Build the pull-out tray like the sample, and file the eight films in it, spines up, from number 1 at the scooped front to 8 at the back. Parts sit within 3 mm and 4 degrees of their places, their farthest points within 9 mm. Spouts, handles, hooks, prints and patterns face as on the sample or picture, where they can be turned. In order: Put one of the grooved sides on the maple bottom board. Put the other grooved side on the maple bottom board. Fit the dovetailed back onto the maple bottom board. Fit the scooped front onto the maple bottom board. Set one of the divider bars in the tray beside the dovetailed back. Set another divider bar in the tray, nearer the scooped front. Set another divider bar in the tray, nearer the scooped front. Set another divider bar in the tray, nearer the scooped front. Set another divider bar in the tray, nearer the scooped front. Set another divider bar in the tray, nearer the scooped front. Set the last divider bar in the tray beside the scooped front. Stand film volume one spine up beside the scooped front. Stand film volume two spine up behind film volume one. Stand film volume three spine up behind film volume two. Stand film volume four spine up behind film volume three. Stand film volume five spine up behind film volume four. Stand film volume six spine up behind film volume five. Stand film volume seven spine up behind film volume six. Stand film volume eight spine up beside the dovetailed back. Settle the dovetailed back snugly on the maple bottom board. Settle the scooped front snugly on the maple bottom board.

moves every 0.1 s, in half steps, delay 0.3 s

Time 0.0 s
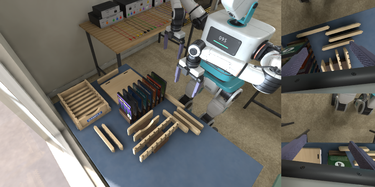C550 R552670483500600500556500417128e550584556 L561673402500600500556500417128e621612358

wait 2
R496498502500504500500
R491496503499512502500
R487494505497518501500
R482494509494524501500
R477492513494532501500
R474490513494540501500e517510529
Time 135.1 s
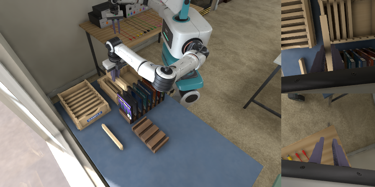C550 R447681571500600500401500484025e511628607 L460675430488599512574501567017e517614368

L523534594e460498558
L522552585
L520566577500500500500
L516578565
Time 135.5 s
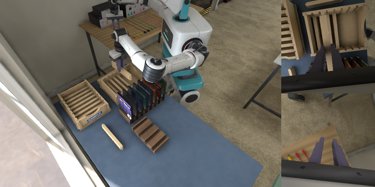C550 R447681571500600500401500484025e511628607 L466678453489599512575500567017e508613381

L511580544
L506572526
L504550512
L502532504
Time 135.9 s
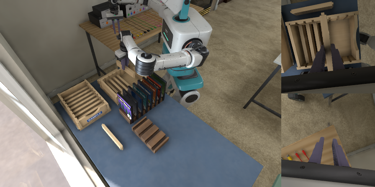C550 R447681571500600500401500484025e511628607 L470694469489599511575501567017e501619391

L500514500
hold
hold
hold
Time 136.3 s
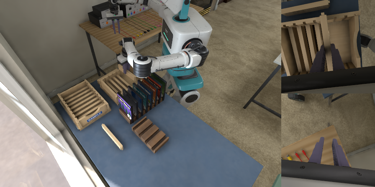C550 R447681571500600500401500484025e511628607 L471704471489599512575500567017e500624393

hold
L502502497
L505506496501500498500
L505508496
L501508498
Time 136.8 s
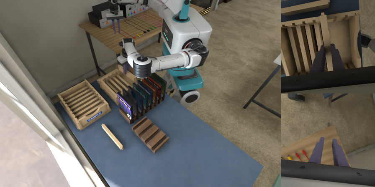C550 R447681571500600500401500484025e511628607 L471704471489599512575500567017e500624393

L500510500
L499510502
L499508502
L498504503
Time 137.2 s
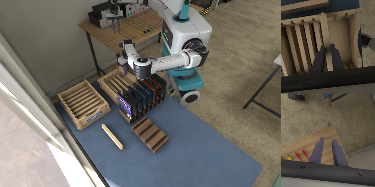C550 R447681571500600500401500484025e511628607 L471706471490599512575500567017e500625392

L499506502502500501500
L499510502503500502500
L500516500503500502500
L500522500502500501500
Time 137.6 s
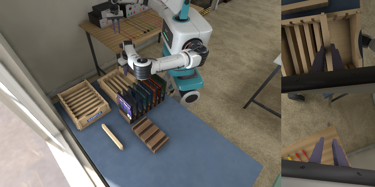C550 R447681571500600500401500484025e511628607 L471707471489599513575500567017e500626392

L500518500502500501500
hold
L500510500500500500500
hold
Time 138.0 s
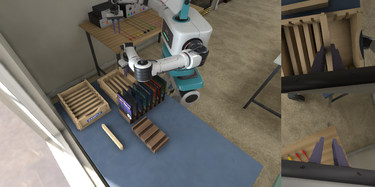C550 R447681571500600500401500484025e511628607 L471709471487598515575500566017e501627390

L500510500
L500516500
L500528500
L500542500
L500554500
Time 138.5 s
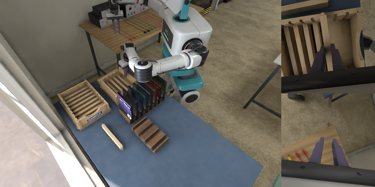C550 R447681571500600500401500484025e511628607 L471710471486598516575500566017e501628390

L499560502
L499558502
L499548502e496520512
L500534500
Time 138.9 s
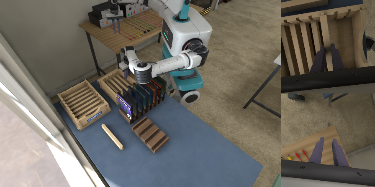C550 R447681571500600500401500484025e511628607 L471718471486598516575500566017e501633391

L500520500
L500516500
hold
hold
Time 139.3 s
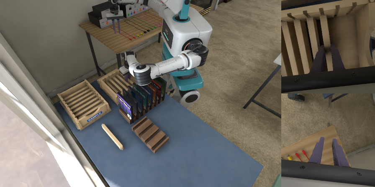C550 R447681571500600500401500484025e511628607 L471725471486598516575500566017e500635392

L500510500
L500504500500500500510
L500504500500500500508
hold
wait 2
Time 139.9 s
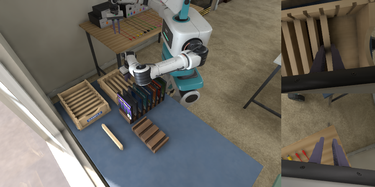C550 R447681571500600500401500484025e511628607 L471725471486598515575500566017e500635392

hold
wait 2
L500488500
L500474500
L498452499
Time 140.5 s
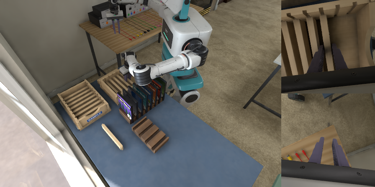C550 R447681571500600500401500484025e511628607 L471725471486598516575500566025e500636392

L497432493498500499513
L496416478
L493410461
L491412446
